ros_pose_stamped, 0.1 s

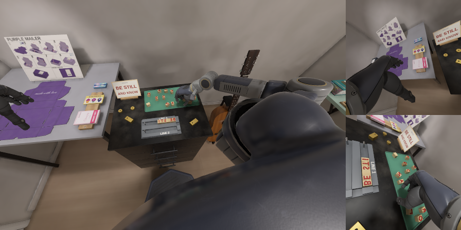R 451 -308 894, -3 4 -100, 90 44 -1, 17, tips 15 24 125, 15 70 126, 6 43 74, -10 40 66, -21 39 60. L 511 264 1141, 0 0 -100, -100 0 0, 96, tips 15 12 123, 21 -106 124, 4 -106 125, -13 -107 122, -28 -104 102. Base. Head -31 57. Camera 93 -36 1447, 47 -28 -84, -51 -86 0
right_pose: {position: {x: 0.4511, y: -0.3085, z: 0.8935}, orientation: {x: -0.528, y: -0.849, z: -0.009, w: 0.021}}
right_gripper: {position: 0.0175}
right_thumb: {thumb_x: 0.0149, thumb_y: 0.0242, thumb_z: 0.1246}
right_index: {index_x: 0.0152, index_y: 0.0699, index_z: 0.1260}
right_middle: {middle_x: 0.0064, middle_y: 0.0434, middle_z: 0.0738}
right_ring: {ring_x: -0.0100, ring_y: 0.0403, ring_z: 0.0658}
right_little: {little_x: -0.0211, little_y: 0.0391, little_z: 0.0597}
left_pose: {position: {x: 0.5113, y: 0.2637, z: 1.1412}, orientation: {x: 0.707, y: -0.707, z: -0.001, w: 0.001}}
left_gripper: {position: 0.0960}
left_thumb: {thumb_x: 0.0151, thumb_y: 0.0120, thumb_z: 0.1231}
left_index: {index_x: 0.0211, index_y: -0.1057, index_z: 0.1242}
left_middle: {middle_x: 0.0040, middle_y: -0.1062, middle_z: 0.1253}
left_ring: {ring_x: -0.0125, ring_y: -0.1069, ring_z: 0.1215}
left_little: {little_x: -0.0281, little_y: -0.1044, little_z: 0.1022}
base: {forward: 0.0000, left: 0.0000, turn_left: 0.000}
head: {pan: -0.534, tilt: 0.996}

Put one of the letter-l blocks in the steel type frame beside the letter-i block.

right_pose: {position: {x: 0.4569, y: -0.3445, z: 0.8903}, orientation: {x: -0.442, y: -0.897, z: -0.004, w: 0.012}}
right_thumb: {thumb_x: 0.0147, thumb_y: 0.0243, thumb_z: 0.1247}
right_index: {index_x: 0.0151, index_y: 0.0692, index_z: 0.1259}
right_middle: {middle_x: 0.0062, middle_y: 0.0436, middle_z: 0.0736}
right_ring: {ring_x: -0.0101, ring_y: 0.0403, ring_z: 0.0656}
right_little: {little_x: -0.0215, little_y: 0.0393, little_z: 0.0592}
left_pose: {position: {x: 0.5111, y: 0.2634, z: 1.1414}, orientation: {x: 0.707, y: -0.707, z: -0.001, w: 0.001}}
base: {forward: 0.0000, left: 0.0002, turn_left: 0.000}
